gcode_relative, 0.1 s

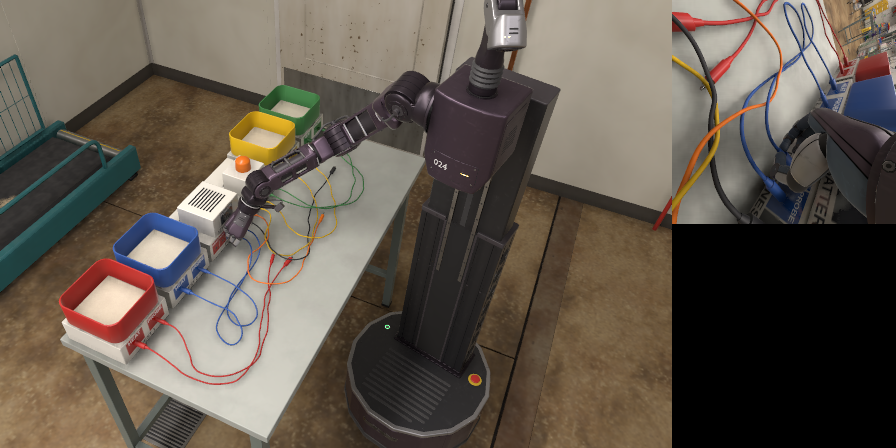R 323 -521 28, -14 -40 -90, 95 20 -24, 0, tips 16 29 90, 16 45 92, 5 36 61, -8 34 54, -18 33 49. Base. Camera 1134 375 1262, -59 -40 -70, -59 80 4

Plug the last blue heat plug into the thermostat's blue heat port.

G91 G1 X0.4 Y-4.9 Z-0.1 A0.0 B0.0 C0.0 S0.2
M100 (middle) 0.0 0.1 -1.2
M100 (little) 0.1 0.0 -0.9
M100 (base) 0.0 0.3 0.1
